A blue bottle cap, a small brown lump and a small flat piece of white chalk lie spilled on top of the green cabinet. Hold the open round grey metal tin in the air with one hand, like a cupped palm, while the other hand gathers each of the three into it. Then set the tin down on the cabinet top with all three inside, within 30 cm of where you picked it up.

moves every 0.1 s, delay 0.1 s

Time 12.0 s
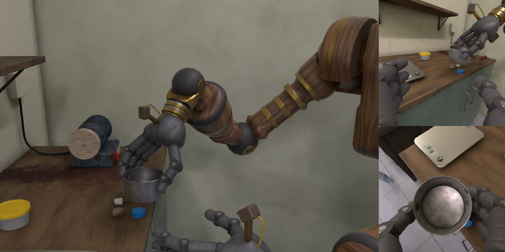C516 R481579428464577447417500556077t500453645i523545647m500548647r477545647e543587512 L502582388426497567568500574108t500564645i523438646m500438646r477438646e619573390

R509497455499483500500
R511498456500484500500
R514497456500485500500
R518497459500489501500
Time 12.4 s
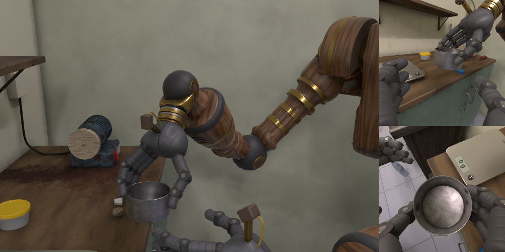C516 R486579408479577440406500534077t500454645i523545647m500548647r477545647e545588490 L502582388426497567568500574108t500564645i523438646m500438646r477438646e619573390

R524498465500494501500
R526499472
R525498477
R521499482 Lt500496501i500502501m500502501r500502501
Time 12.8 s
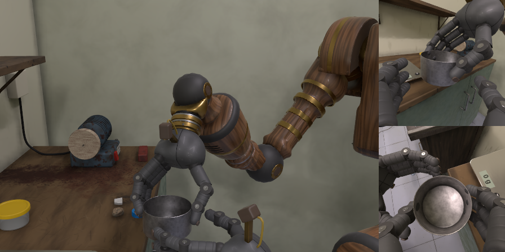C516 R496578394481577439404500529077t500454645i523545647m500548647r477545647e553590475 L502582388426497568568500574108t500564645i523438646m500438646r477438646e619573390

R517500486 Lt500484501i500508501m500508501r500508501
R511500491 Lt500494501i500503501m500503501r500503501
Lt500483501i500509501m500509501r500509501
R501499500 Lt500502500i500501500m500501500r500501500
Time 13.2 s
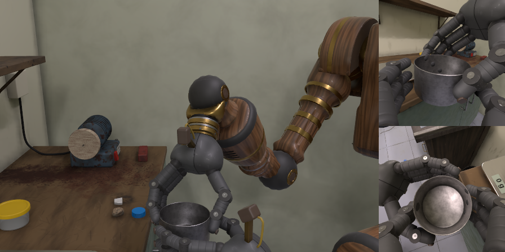C516 R501578390481577439404500529077t500454645i523545647m500548647r477545647e558591470 L502582387426497568568500574092t500553647i523444648m500444648r477444648e619573390

R500499501500499499500 Lt500491500i500506500m500506500r500506500
Lt500505498i500500499m500500499r500500499
R500500500500500500500 Lt500491499i500506500m500506500r500506500
Lt500476497i500514500m500514500r500514500
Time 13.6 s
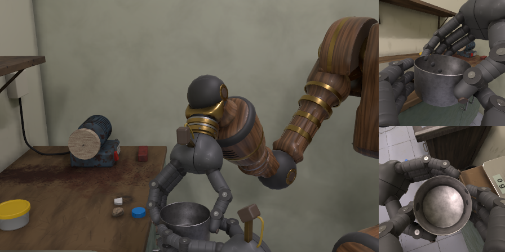C516 R501578390482577439404500528077t500454645i523545647m500548647r477545647e558591470 L502582388426497568568500574085t500550646i523448647m500448647r477448647e619573390

Lt500505499i500498499m500498499r500498499
Lt500510499i500495499r500494499
Lt500509499i500497499m500498499r500494499
Lt500503499i500500499
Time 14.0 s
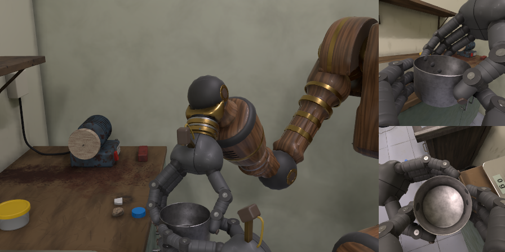C516 R501578390482577438404500528077t500454645i523545647m500548647r477545647e558591470 L502582388426497568568500574089t500554645i523447647m500447646r477448647e619573390

Lt500497500i500504500m500504500r500503500
Lt500491500i500503500m500503500
Lt500495500i500504500m500504500r500503500
Lt500493500i500505500m500504500r500504500
Lt500479498i500512500m500512500r500512500
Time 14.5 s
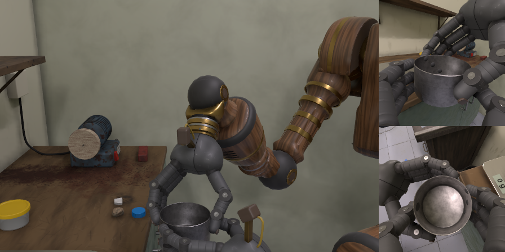C516 R501578390482577439404500528077t500454645i523545647m500548647r477545647e558591470 L502582387426497568568500574081t500549645i523451646m500451646r477451646e619573390

Lt500465493i500519499m500520499r500518499
Lt500462491i500522499m500522499r500518499
Lt500465492r500508499
Li500523498m500524498
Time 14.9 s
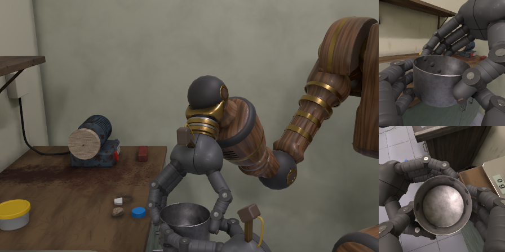C516 R501578390482577438404500528077t500454645i523545647m500548647r477545647e558591470 L502582388426497568568500574076t500545645i523451646m500451646r477469646e619573390

Lt500474496i500520499m500521499r500494501
Lt500481498i500516499m500517499r500491501
R501499501 Lt500488499i500513500m500513500r500489501
Lt500492500i500510500m500511500r500492500
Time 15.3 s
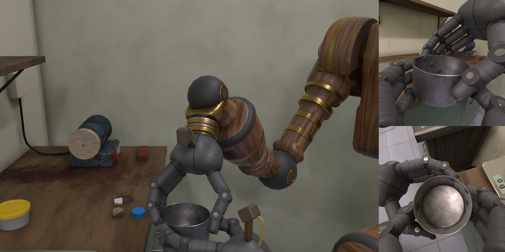C516 R501578390482577438404500528077t500454645i523545647m500548647r477545647e558591470 L502582388426497568568500574077t500545645i523451646m500451646r477463647e619573390

Rt500512499i500494500m500492500r500493500 Lt500495500i500508500m500509500
Rt500504500i500498500m500497500r500498500 Lt500493500i500509500m500510500r500501500
Rt500499500i500501500m500501500r500501500 Lt500488500i500511500m500511500r500504500
Rt500498500i500502500m500502500r500502500 Lt500481498i500513499m500514499r500507499
